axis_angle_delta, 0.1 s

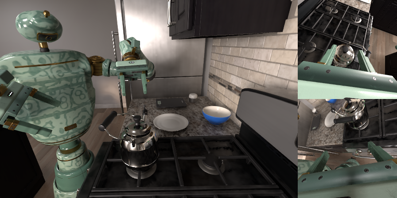R 435 -97 1172, 16 73 -66, 82 -47 -32, 110. L 547 134 1215, 63 -46 -62, -59 -80 -1, 60. Camera 919 -151 1362, -68 64 -36, 70 72 -5

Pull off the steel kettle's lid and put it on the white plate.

right position: 0.0 0.0 -2.0
left position: 0.0 0.0 -2.1; rotation: -0.20 0.89 -0.41 0.1
